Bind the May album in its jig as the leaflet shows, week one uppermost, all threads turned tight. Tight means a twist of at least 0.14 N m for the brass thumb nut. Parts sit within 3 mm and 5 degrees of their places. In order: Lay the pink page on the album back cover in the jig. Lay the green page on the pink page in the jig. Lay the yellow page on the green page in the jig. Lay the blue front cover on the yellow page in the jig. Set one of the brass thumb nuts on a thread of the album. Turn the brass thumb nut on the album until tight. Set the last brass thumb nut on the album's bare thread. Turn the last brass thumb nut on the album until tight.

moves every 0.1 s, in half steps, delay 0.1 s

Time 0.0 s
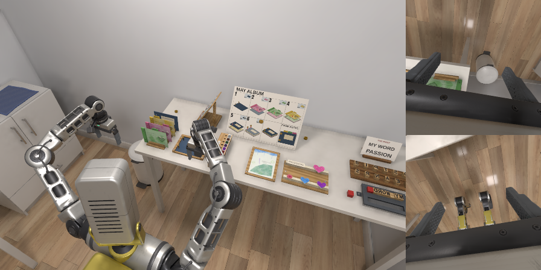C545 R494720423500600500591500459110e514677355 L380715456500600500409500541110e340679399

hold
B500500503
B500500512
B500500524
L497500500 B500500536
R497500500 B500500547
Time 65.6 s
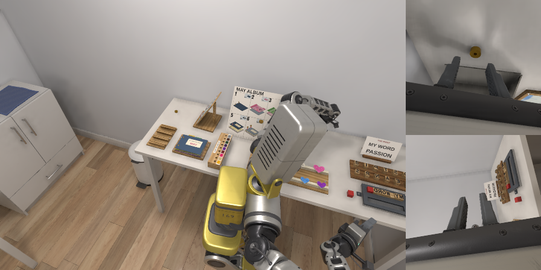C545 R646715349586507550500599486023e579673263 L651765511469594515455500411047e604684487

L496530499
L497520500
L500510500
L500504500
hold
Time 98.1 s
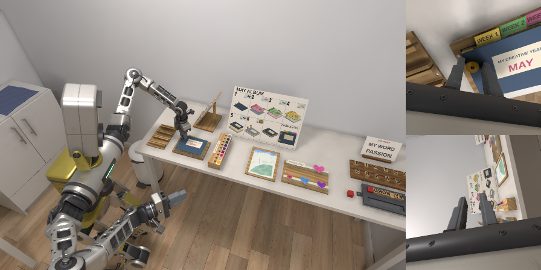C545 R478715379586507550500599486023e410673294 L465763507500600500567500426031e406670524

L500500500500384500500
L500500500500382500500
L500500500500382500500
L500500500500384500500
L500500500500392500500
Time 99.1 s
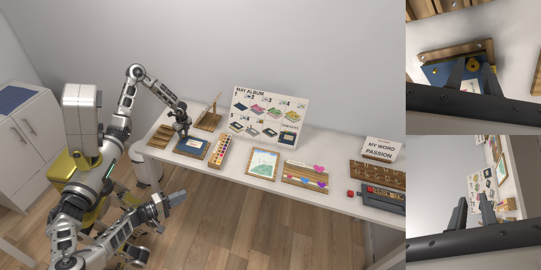C545 R478715380586507550500599486023e410673294 L465763507500600500571500570031e414657513

L500500500499600502500
L500500500500620500500
L502500501501620498500
L503500500498620499500
L503500500498620499500
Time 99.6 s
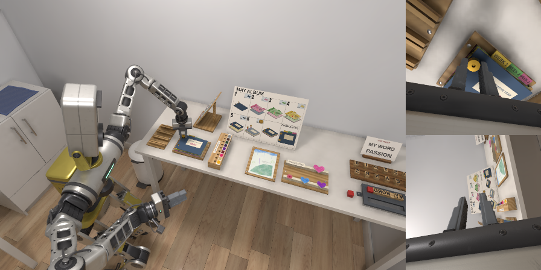C545 R478715379586507550500599486023e410673294 L465763507499600500600501497021e409664520

L503500500498620499500
L506500500498620499500
L506500500498622499500
L506500500500622497500
L507500498500620497500
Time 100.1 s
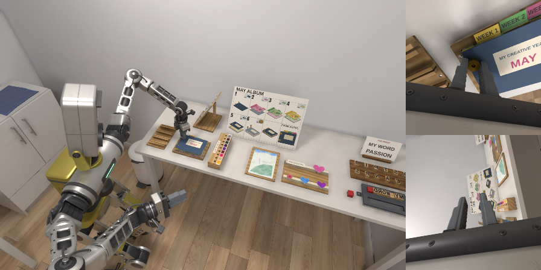C545 R478715380586507550500599486023e410673294 L464763508499600500541501409021e405672525

L507500498497620497500
L507500498497620497500
L507500498497620497500
L507500495498622499500
L507500495498622499500
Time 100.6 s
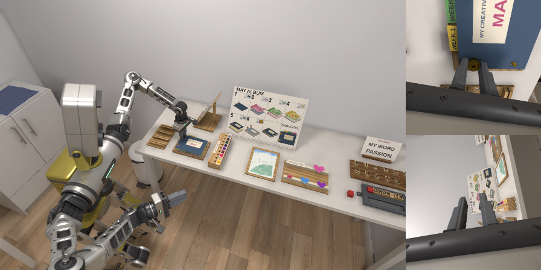C545 R478715380586507550500599486023e410673294 L464763508499600501436500423021e403678528

L505502497497620497500
L504500495496620499500
L504500495497620500500
L504502495498620499500
L504502495498620499500
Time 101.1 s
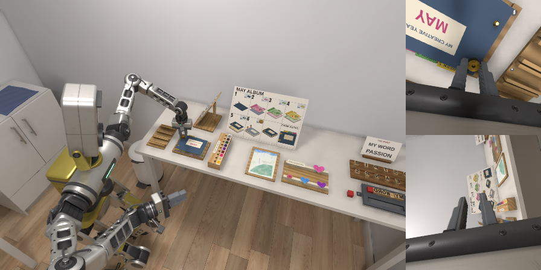C545 R478715380586507550500599486023e410673294 L465763508500600501403500524021e402681530

L501500496499622502500
L501500496499622502500
L500502497499612502500
L500502497500570500500
L501500498500526500500
